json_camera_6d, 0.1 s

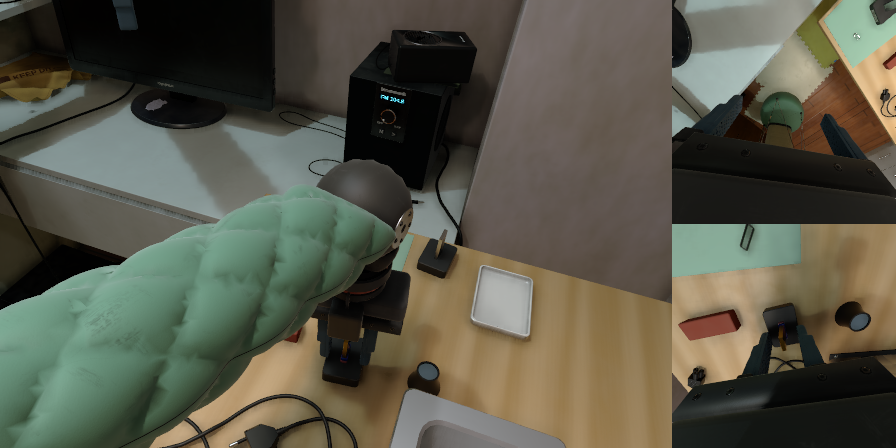R 12 144 560, -5 75 66, 98 17 -12, 36. L -275 -295 649, -6 75 66, 23 66 -72, 110. Camera 516, 5 -75 -66
{"right": {"position": [0.012, 0.144, 0.560], "rotation": [0.206, -0.639, 0.741, 0.977, 0.174, -0.121], "gripper": 0.036}, "left": {"position": [-0.275, -0.295, 0.649], "rotation": [0.971, -0.116, 0.211, 0.234, 0.656, -0.718], "gripper": 0.110}}

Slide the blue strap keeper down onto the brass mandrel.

{"right": {"position": [0.013, 0.118, 0.538], "rotation": [0.206, -0.639, 0.741, 0.977, 0.173, -0.123], "gripper": 0.036}, "left": {"position": [-0.275, -0.295, 0.649], "rotation": [0.971, -0.117, 0.210, 0.234, 0.655, -0.718], "gripper": 0.110}}
